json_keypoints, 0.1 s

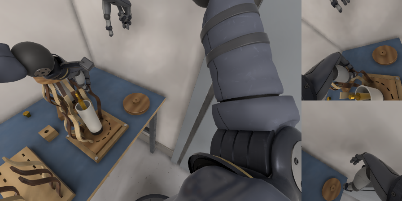R 625 -292 383, 0 0 -100, 34 -94 0, 72, tips 15 3 125, 24 90 126, 7 90 125, -10 40 66, -21 39 59. L 562 -94 233, 7 -5 -100, -79 61 -9, 0, tips 15 -39 125, 16 -53 126, 6 -45 63, -10 -43 56, -22 -42 51. Base. Camera 113 -49 569, 53 -42 -73, -62 -79 0
{"right": {"points": [625.5, -291.4, 502.7, 609.8, -248.7, 382.6, 641.1, -334.9, 382.9], "thumb": [14.6, 3.3, 124.5], "index": [24.1, 89.8, 125.6], "middle": [6.7, 90.1, 125.3], "ring": [-9.8, 40.1, 66.1], "little": [-21.0, 38.5, 59.4]}, "left": {"points": [553.4, -87.4, 352.7, 553.7, -87.5, 232.3, 569.5, -99.6, 234.0], "thumb": [14.7, -38.6, 124.5], "index": [16.4, -52.6, 125.8], "middle": [6.5, -44.7, 62.5], "ring": [-10.4, -42.8, 55.8], "little": [-21.9, -41.7, 50.6]}, "base": [0.0, 0.0, 0.000]}

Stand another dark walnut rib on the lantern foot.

{"right": {"points": [625.5, -291.3, 502.7, 609.8, -248.7, 382.6, 641.1, -334.8, 382.9], "thumb": [14.6, 3.6, 124.5], "index": [24.1, 90.0, 125.6], "middle": [6.7, 90.3, 125.3], "ring": [-9.8, 40.1, 66.0], "little": [-20.6, 38.4, 58.7]}, "left": {"points": [551.9, -86.2, 342.1, 552.1, -86.3, 221.7, 567.9, -98.4, 223.4], "thumb": [19.2, -57.8, 117.3], "index": [20.4, -33.5, 117.8], "middle": [6.5, -44.8, 62.4], "ring": [-10.6, -43.1, 55.7], "little": [-21.3, -41.3, 51.1]}, "base": [-0.1, 0.0, 0.000]}
